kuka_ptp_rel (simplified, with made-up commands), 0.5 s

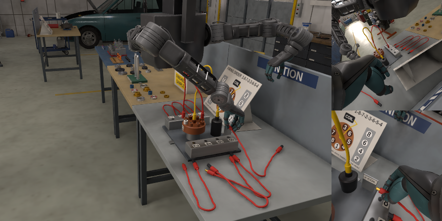R joints 104 23 -133 99 -41 19 141, 451 5 924, -17 4 -98, 25 97 0, 10, tips 15 33 124, 21 58 126, 4 59 125, -13 53 122. L joints 104 66 -102 101 -55 92 103, 431 307 1110, -7 19 -98, 43 89 15, 28, tips 15 -25 125, 21 -69 126, 4 -68 126, -12 -68 122. Torso joints 405. Base. Camera 1257 -915 1500, -76 52 -39, 56 83 2

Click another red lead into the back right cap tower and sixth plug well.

R: PTP_REL {A1 -1.45, A2 -2.54, A3 1.81, A4 -2.56, A5 0.44, A6 1.55, A7 -0.99}
R: GRIP(0.0)
L: GRIP(28.0)
SET_base({forward -0.4, left -3.9, turn_left -1.52})
